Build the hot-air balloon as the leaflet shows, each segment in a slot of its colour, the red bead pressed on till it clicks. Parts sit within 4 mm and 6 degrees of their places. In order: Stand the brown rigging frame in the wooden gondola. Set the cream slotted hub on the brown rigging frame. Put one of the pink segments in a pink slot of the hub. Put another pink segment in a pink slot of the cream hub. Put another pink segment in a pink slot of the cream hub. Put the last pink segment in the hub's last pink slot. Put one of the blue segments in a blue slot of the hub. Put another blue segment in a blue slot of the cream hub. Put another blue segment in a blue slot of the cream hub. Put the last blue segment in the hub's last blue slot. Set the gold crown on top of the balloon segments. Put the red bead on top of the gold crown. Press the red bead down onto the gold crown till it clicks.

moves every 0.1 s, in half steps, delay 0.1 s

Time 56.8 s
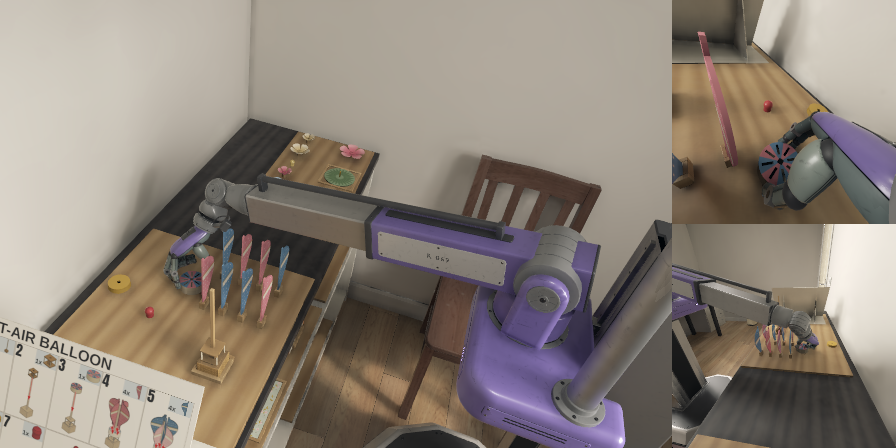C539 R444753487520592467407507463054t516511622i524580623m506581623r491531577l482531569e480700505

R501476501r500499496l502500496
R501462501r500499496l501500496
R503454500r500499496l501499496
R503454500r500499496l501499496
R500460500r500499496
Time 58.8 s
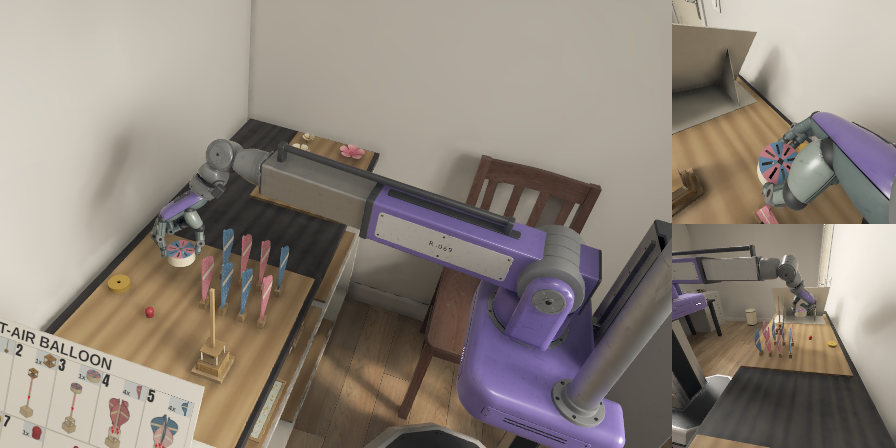C539 R444708466511593466401507486053t515512622i524579623m506580623r492528565l483531557e488663483

R549432419499516501500
R555440416499514499500
R559446415499514499500
R560452413499514499500
R560460416500514500500
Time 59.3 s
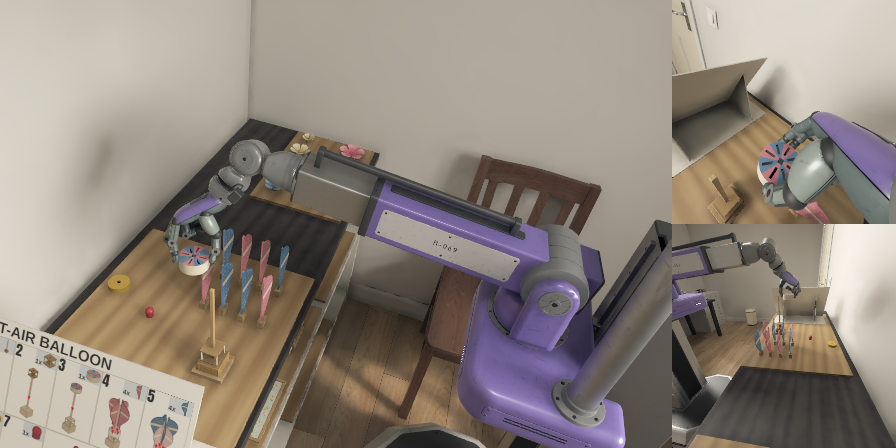C539 R457692444506593464400507501053t515512622i524579623m506580623r492528565l483531557e504649461

R556468420500514500500
R545484440499510501500
R525510469
R508520491
R501512501499500499500
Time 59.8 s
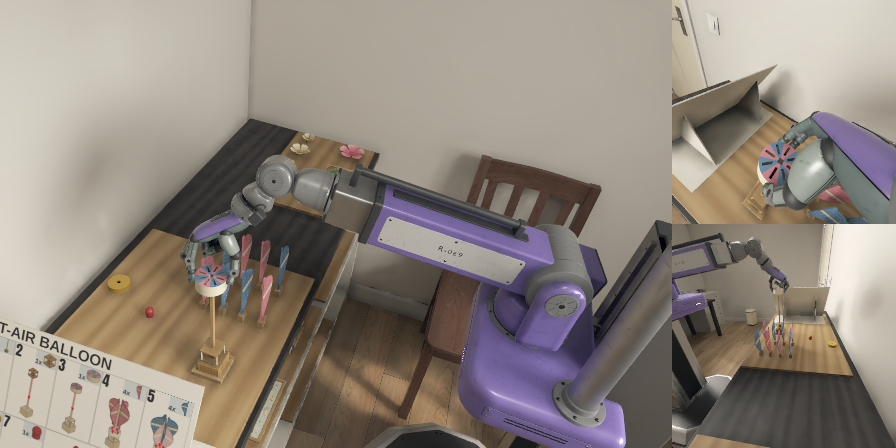C539 R468689429503593464401506509053t515512622i524579623m506580623r492528565l483531557e519645444

hold
hold
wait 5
R503500503
R504502501
R504504501
